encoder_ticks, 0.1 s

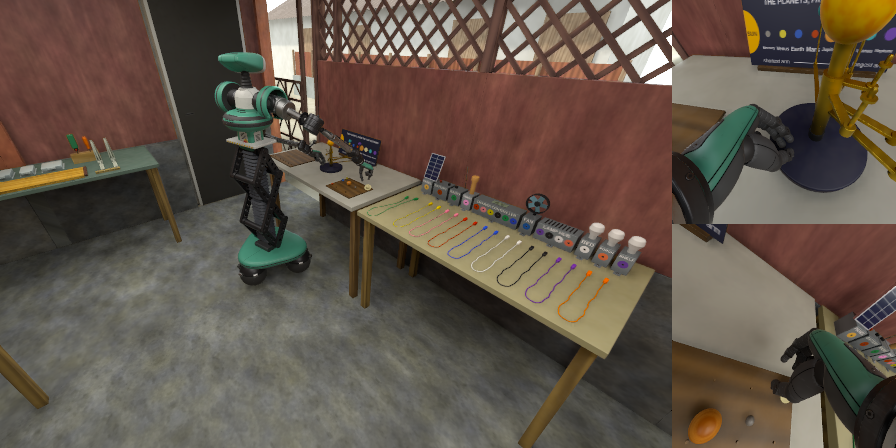R joints -15 77 -20 71 69 -16 27, 350 -650 862, 0 0 -100, 88 -47 0, 19, tips 15 23 125, 15 71 126, 6 43 72, -10 40 64, -21 39 58. L joints 28 -8 -66 58 -18 -46 106, 454 -198 840, 13 -52 -84, -97 -26 0, 6, tips 15 -36 124, 24 -57 125, 6 -57 125, -10 -41 66, -22 -39 60. Torso joints 413. Base. Camera -1255 -1616 1659, 68 51 -53, 60 -80 -1
1874,2927,1815,2850,2837,1864,2352,19,15,23,125,15,71,126,6,43,72,-10,40,64,-21,39,58,2368,1956,1296,2710,1846,1529,3252,6,15,-36,124,24,-57,125,6,-57,125,-10,-41,66,-22,-39,60,413,0,0,2048

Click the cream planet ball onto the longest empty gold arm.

1886,2921,1812,2844,2848,1857,2334,17,15,25,124,15,69,125,6,44,74,-10,40,66,-21,39,59,2369,1947,1296,2678,1847,1543,3257,12,15,-36,125,24,-57,126,6,-70,131,-10,-41,66,-21,-39,60,412,0,0,2048
